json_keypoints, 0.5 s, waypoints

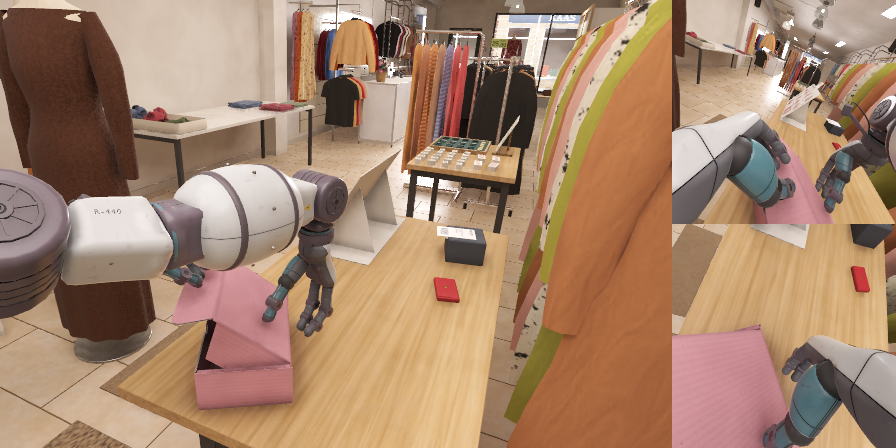R 797 -111 100, -57 -23 -79, 73 30 -61, 88, tips 22 1 153, 30 111 154, 6 109 155. L 641 -47 199, 75 -30 -59, -37 -93 0, 25, tips 21 -36 153, 30 -81 154, 5 -81 154. Base. Camera 586 -757 581, 39 84 -38, 91 -41 4
{"right": {"points": [865.3, -83.8, 195.0, 757.7, -127.4, 133.0, 836.9, -94.7, 66.9], "thumb": [21.9, 1.4, 152.6], "index": [29.8, 111.1, 154.4], "middle": [5.8, 108.8, 154.7]}, "left": {"points": [550.3, -11.0, 269.8, 632.3, -67.8, 199.4, 648.8, -26.2, 199.3], "thumb": [21.0, -35.6, 153.1], "index": [29.9, -80.6, 154.4], "middle": [5.4, -80.9, 154.1]}, "base": [0.0, 0.0, 0.000]}

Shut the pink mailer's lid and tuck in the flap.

{"right": {"points": [865.1, -84.0, 194.6, 759.7, -126.7, 130.7, 834.7, -95.7, 68.3], "thumb": [20.9, 6.4, 153.6], "index": [29.8, 109.1, 154.4], "middle": [5.8, 108.7, 154.9]}, "left": {"points": [547.2, -12.2, 260.7, 629.0, -69.0, 190.2, 645.5, -27.5, 190.1], "thumb": [21.7, -35.8, 153.1], "middle": [5.4, -81.2, 154.0]}, "base": [-0.1, 0.0, 0.000]}
